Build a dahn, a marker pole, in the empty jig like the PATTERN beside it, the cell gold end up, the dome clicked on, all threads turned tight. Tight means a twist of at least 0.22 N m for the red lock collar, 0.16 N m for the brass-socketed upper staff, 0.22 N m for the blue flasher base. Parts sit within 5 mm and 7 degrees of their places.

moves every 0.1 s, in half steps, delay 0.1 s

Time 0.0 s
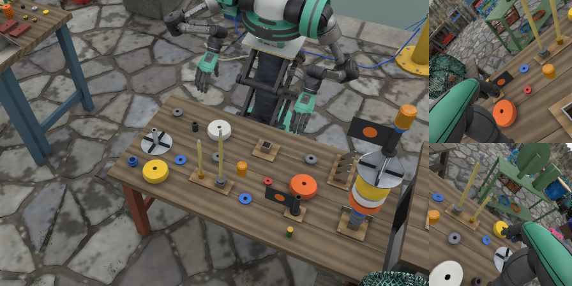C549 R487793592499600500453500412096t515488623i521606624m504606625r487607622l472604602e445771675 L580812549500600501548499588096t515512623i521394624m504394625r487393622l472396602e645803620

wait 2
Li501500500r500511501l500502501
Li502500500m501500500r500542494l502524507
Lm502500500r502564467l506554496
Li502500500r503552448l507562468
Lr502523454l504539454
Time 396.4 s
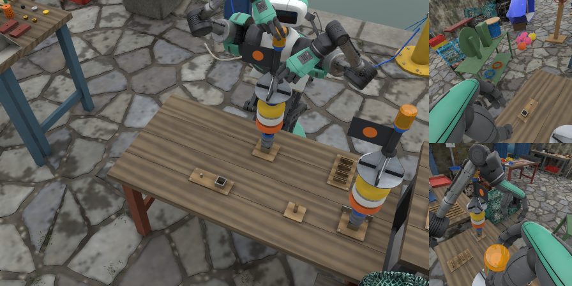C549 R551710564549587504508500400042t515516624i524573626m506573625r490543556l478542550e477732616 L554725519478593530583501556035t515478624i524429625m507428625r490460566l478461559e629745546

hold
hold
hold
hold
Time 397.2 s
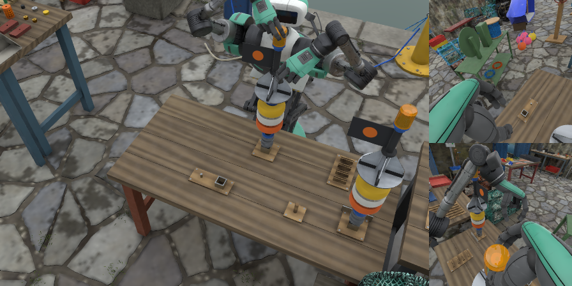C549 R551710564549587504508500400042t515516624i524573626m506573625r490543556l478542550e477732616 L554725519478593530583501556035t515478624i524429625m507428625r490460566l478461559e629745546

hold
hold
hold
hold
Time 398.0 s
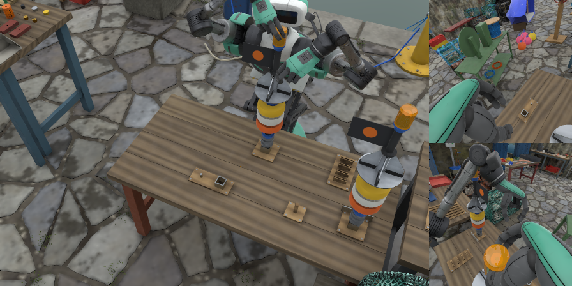C549 R551710564549587504508500400042t516516625i524573626m506573625r490543556l478542550e477732616 L554725519478593530583501556035t515478624i524429625m507428625r490460566l478461559e629745546

R498514501t500515498
R500518500t499518497i499492498m500491498
Rt499520496i499491498m500490497
Rt498522496i499490498
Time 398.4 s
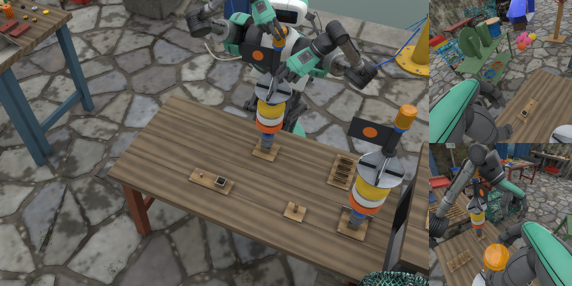C549 R551711565550587503508499400042t517516625i524573626m507573625r490543556l478542550e476733616 L554725519478593530583501556035t515478624i524429625m507428625r490460566l478461559e629745546

R502508499
R502500499t498521496
R502494499
R502490499
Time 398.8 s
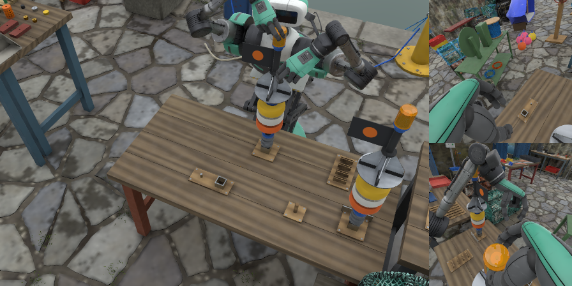C549 R551711564549587504508500400042t516516624i524573625m507573625r490543556l478542550e477733615 L554725519478593530583501556035t515478624i524429625m507428625r490460566l478461559e629746546

hold
hold
hold
R499492503t500511499i499495499m500494499
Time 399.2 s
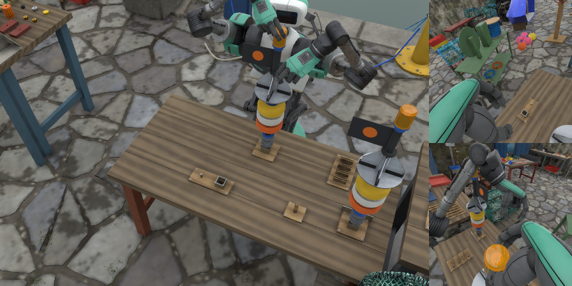C549 R551711564549587504508500400042t515516624i524573625m507573625r490543556l478542550e477733615 L554725519478593530583501556035t515478624i524429625m507428625r490460566l478461559e629745547

Rt501500500i500499500m500499500
Rt500499500i500501500m500501500
R499492503t501499500i500502500m500502500
R501496502500500500500t501499500i500503500m500502500
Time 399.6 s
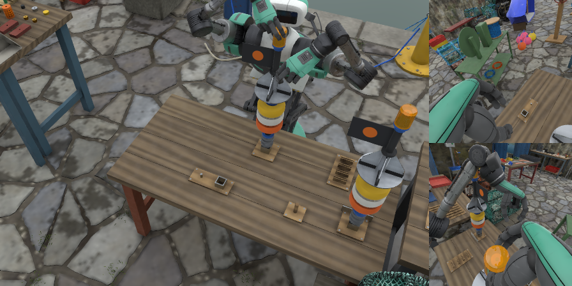C549 R551709564549587504508500400046t515514625i524575626m506575626r490543556l478542550e477732615 L554725519478593530583501556035t515478624i524429625m507428625r490460566l478461559e629745547

R500500500t500498500i500503500m500503500
Rt500494500i500508500m500508500r500498503l501498502
Rt500496500r500499503l501498505
R500502500t500498500r500498507
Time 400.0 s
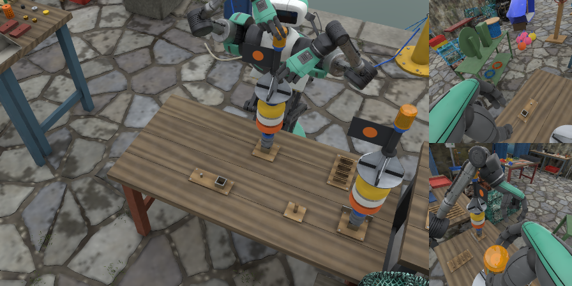C549 R551709564549587504508500400055t515511625i524580626m507580626r490542557l479541551e477732615 L554725519478593530583501556035t515478624i524429625m507428625r490460566l478461559e629745547

R501502502r500500504l499501504
Rl500499504
Rr500500502l500499504
R500500500l501499503
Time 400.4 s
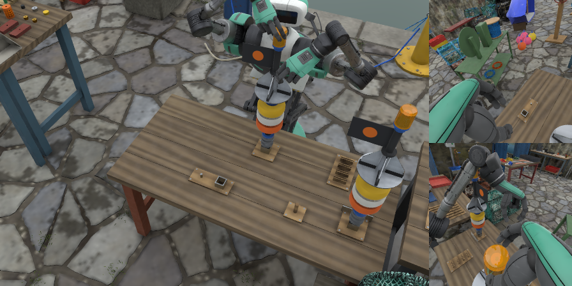C549 R551710564549587504508500400059t515510625i524583626m507583626r490542562l478539558e477732615 L554725519478593530583501556035t515478624i524429625m507428625r490460566l478461559e629745546

Rr500500502
R494488500t500496500i500504500m500505500r500500502
R481468500
R464458506t500495500i500505500m500506500r500499501
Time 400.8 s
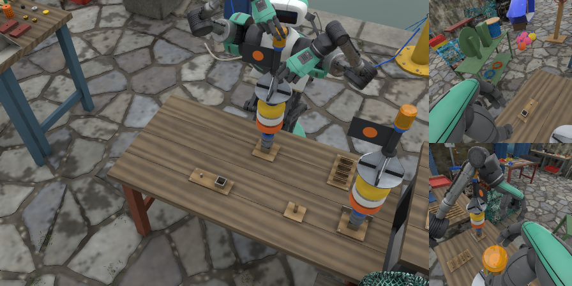C549 R549707564549587504508500400064t515507625i524586626m507587626r490541565l479539559e478731616 L554725519478593530583501556035t515478624i524429625m507428625r490460566l478461559e629745546

R442464516t500491500i500509500m500508500r500499501e487488524
R422490531t500491500i500509500m500508500e456510532
R408522546e430536537
R402544553e417558541
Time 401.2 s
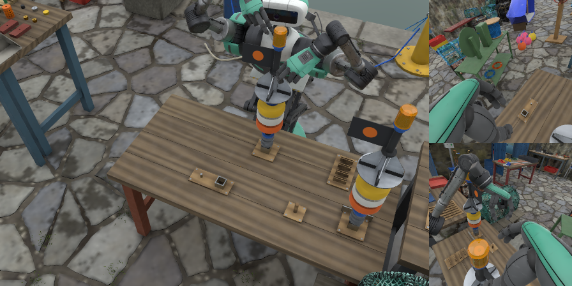C549 R534705570549587504508500400083t515498625i524596626m507595626r490540566l479539559e470733622 L554725519478593530583501556035t515478624i524429625m507428625r490460566l478461559e629746546

R401550555e421560548
R407548555e430558556
R412546551
R426536544
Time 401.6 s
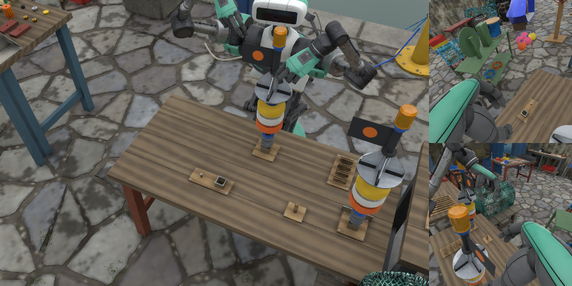C549 R516714581549587503507500400084t515497625i524596626m507596626r490540566l479539559e457743631 L553725519478593530583501556035t515478624i524429625m507428625r490460566l478461559e629746546

R445528531
R467516520
R487506506
R498500501
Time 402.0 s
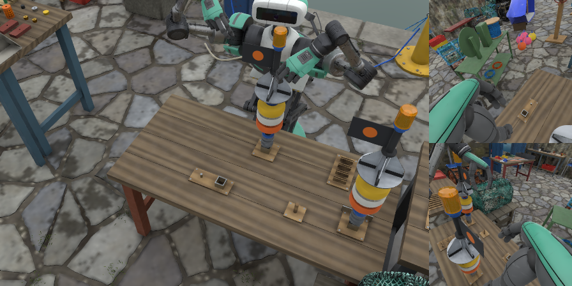C549 R505720587549587504507500400084t515497625i524596626m507596626r490540566l479539559e450751639 L553725519478593530583501556035t515478624i524429625m507428625r490460566l478461559e629745546

R502500499
hold
hold
hold
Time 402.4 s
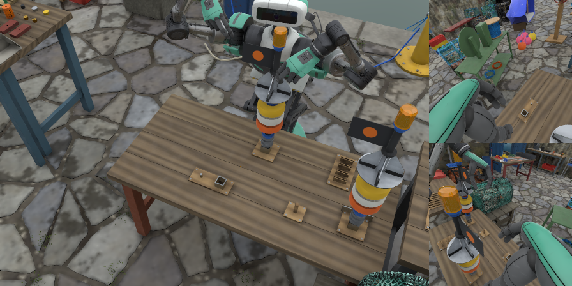C549 R505720587549587504508500400084t515497625i524596626m507596626r490540566l479539559e450752639 L554725519478593530583501556035t515478624i524429625m507428625r490460566l478461559e629745546

hold
hold
hold
hold
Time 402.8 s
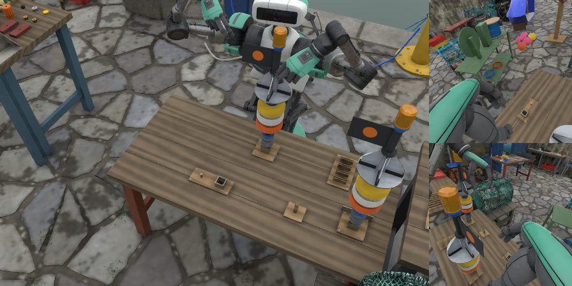C549 R505720587549587504508500400084t515497625i524596626m507596626r490540566l479539559e450752639 L554725519478593530583501556035t515478624i524429625m507428625r490460566l478461559e629745546

hold
